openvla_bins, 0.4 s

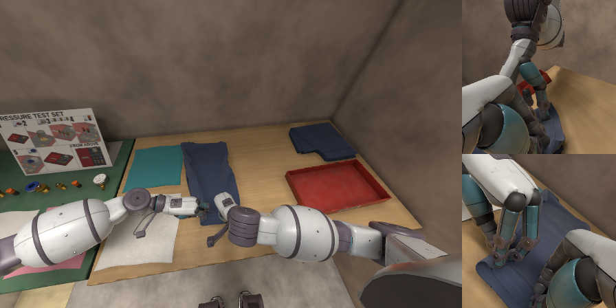R -29 249 665, -1 61 79, -36 -74 57, 0, tips 23 49 152, 25 71 155, 9 54 88. L -116 254 657, 47 52 72, -88 38 30, 0, tips 17 -56 152, 30 -59 154, 6 -64 155. Base. Camera 696, 0 -64 -77

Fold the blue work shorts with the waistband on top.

135 128 128 127 121 119 0 128 128 128 127 128 128 128 128 129 128 128 128 128 128 128 0 128 128 128 128 128 128 128 128 128 128 128 128
